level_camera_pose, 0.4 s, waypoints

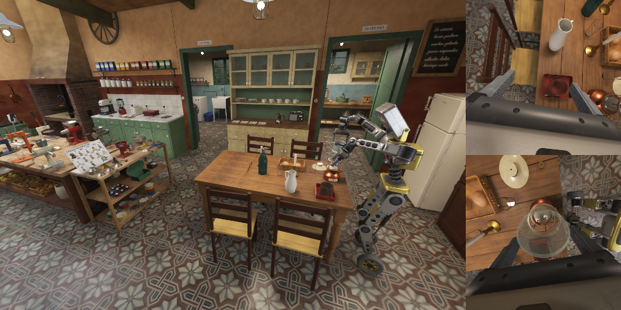R 991 678 1728, 0 100 0, 94 0 -33, 99. L 742 686 1329, -47 85 24, 46 0 89, 110. Base. Camera 1084, -1 41 91, 100 3 0
R748669682500600500594500467099 L686672582453585524546500589110 B500500500

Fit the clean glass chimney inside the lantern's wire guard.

R748669682500600500594500467091 L685672583453585524546500589110 B500500551
